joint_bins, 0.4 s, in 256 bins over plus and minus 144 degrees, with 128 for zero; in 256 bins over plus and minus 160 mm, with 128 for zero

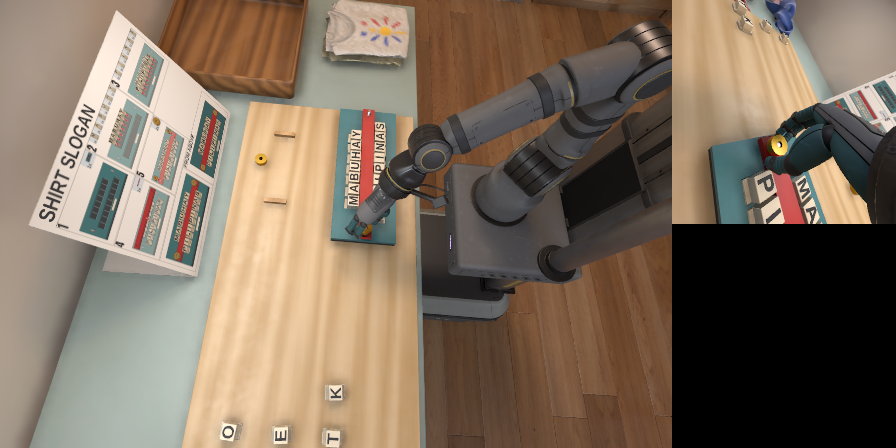R joints -41 -8 -24 129 24 26 -41, 408 148 60, -1 0 -100, 79 62 -1, 31, tips 12 17 104, 20 61 105, 6 61 106. Torso joints 358. Base. Camera 498 425 739, -4 -38 -93, -100 -7 7

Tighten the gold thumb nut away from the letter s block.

130 142 122 114 143 158 84 97 128 128 128 128 128 128 128 128 128 128 128 128 128
